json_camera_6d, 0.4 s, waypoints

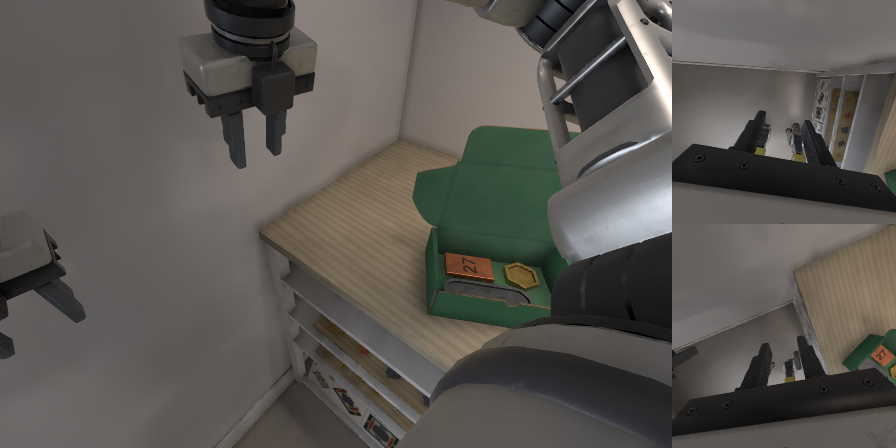R -93 -88 359, -18 58 79, 76 -43 48, 36. L -302 104 312, -9 66 74, 77 -43 48, 50. Base. Head -40 42. Camera 488, 0 -74 -67
{"right": {"position": [-0.093, -0.088, 0.359], "rotation": [-0.623, -0.690, 0.369, 0.762, -0.429, 0.485], "gripper": 0.036}, "left": {"position": [-0.302, 0.104, 0.312], "rotation": [-0.637, -0.610, 0.471, 0.766, -0.432, 0.476], "gripper": 0.050}, "base": [0.000, 0.000, 0.000], "head": [-0.699, 0.733]}

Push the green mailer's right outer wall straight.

{"right": {"position": [-0.092, -0.088, 0.359], "rotation": [-0.623, -0.689, 0.369, 0.762, -0.429, 0.484], "gripper": 0.036}, "left": {"position": [-0.302, 0.103, 0.313], "rotation": [-0.630, -0.614, 0.475, 0.772, -0.428, 0.471], "gripper": 0.050}, "base": [0.000, 0.000, -0.233], "head": [-0.697, 0.733]}
